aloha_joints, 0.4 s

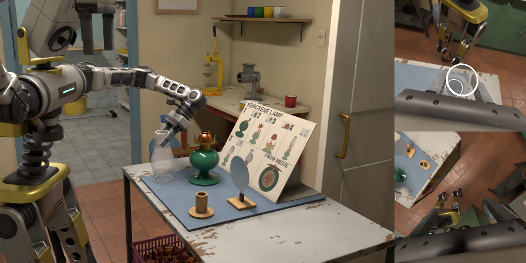R joints -6 143 43 89 147 -110 34, 316 -251 546, 0 0 -100, 0 -100 0, 110. L joints 80 63 -92 93 125 -100 -117, 329 270 165, -60 -37 -71, -53 85 0, 54. Torso joints 462. Base. Camera 671 -1155 618, -14 95 -27, 99 14 1
[1.398, 1.093, -1.610, 1.629, 2.173, -1.752, -2.042, 0.49, -0.106, 2.496, 0.742, 1.546, 2.564, -1.924, 0.595, 1.00, 0.462, 0.000, 0.000, 0.000]

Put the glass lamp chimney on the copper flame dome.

[1.472, 1.127, -1.590, 1.666, 2.227, -1.787, -1.953, 0.36, -0.105, 2.496, 0.742, 1.545, 2.564, -1.925, 0.595, 1.00, 0.462, 0.000, 0.000, 0.000]
